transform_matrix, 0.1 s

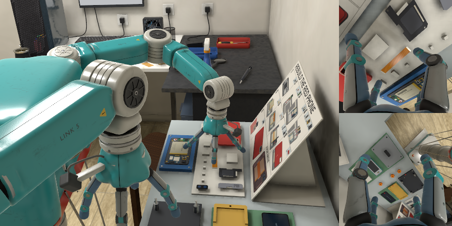R 316 -329 285, 0 0 -100, 0 100 0, 126, tips 0 -73 123, 72 0 123, 0 72 123, -72 0 123. L 496 226 40, -6 0 -100, -8 -100 0, 98, tips 0 56 123, 92 0 113, 0 -56 123, -92 0 113. Base. Camera 410 -782 687, -4 89 -45, 100 2 -5
right matrix: -1.000 -0.001 -0.002 0.316 -0.001 1.000 0.000 -0.329 0.002 0.000 -1.000 0.285; gripper: 0.126; thumb: 0.000 -0.073 0.123; index: 0.072 0.000 0.123; middle: 0.000 0.072 0.123; ring: -0.072 0.000 0.123
left matrix: 0.995 -0.084 -0.056 0.496 -0.084 -0.996 0.005 0.226 -0.056 0.000 -0.998 0.040; gripper: 0.098; thumb: 0.000 0.056 0.123; index: 0.092 0.000 0.113; middle: 0.000 -0.056 0.123; ring: -0.092 0.000 0.113
base: 0.000 0.000 0.000

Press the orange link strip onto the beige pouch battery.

right matrix: -1.000 -0.001 -0.001 0.316 -0.001 1.000 0.000 -0.329 0.001 0.000 -1.000 0.285
left matrix: 0.995 -0.084 -0.053 0.498 -0.083 -0.997 0.005 0.225 -0.053 0.000 -0.999 0.040; index: 0.096 0.000 0.108; ring: -0.094 0.000 0.111
